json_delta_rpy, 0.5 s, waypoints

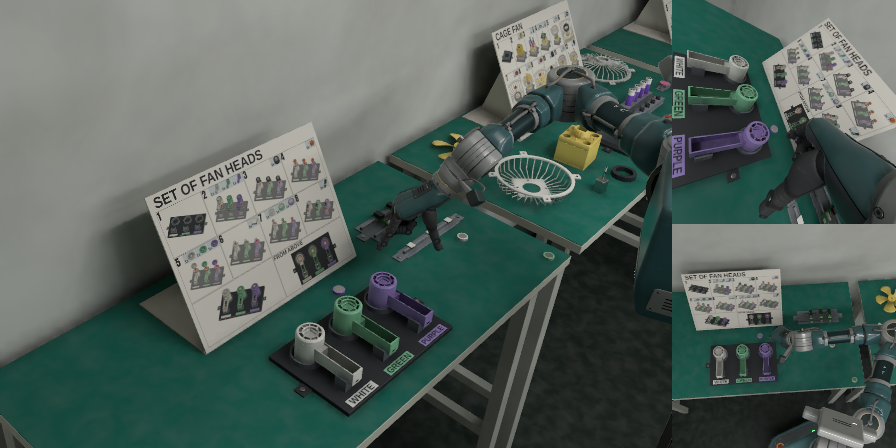R 506 -62 117, 0 0 -100, 90 43 0, 70, tips 15 -12 123, 15 103 125, 6 43 74, -10 40 66, -22 39 60. Base. Camera 242 1186 1035, 26 -78 -57, -93 -36 7

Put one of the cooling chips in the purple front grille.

{"arm": {"position": {"x": -0.2, "y": -6.2, "z": -1.0}, "rotation": {"roll": 0.0, "pitch": 0.1, "yaw": 1.0}, "grip": 0.61, "thumb": {"thumb_x": -0.1, "thumb_y": 10.5, "thumb_z": 1.2}, "index": {"index_x": 0.0, "index_y": -7.9, "index_z": 0.8}, "middle": {"middle_x": 0.0, "middle_y": 0.0, "middle_z": -0.1}, "ring": {"ring_x": 0.0, "ring_y": 0.0, "ring_z": -0.1}, "little": {"little_x": -0.1, "little_y": -0.7, "little_z": 0.1}}}
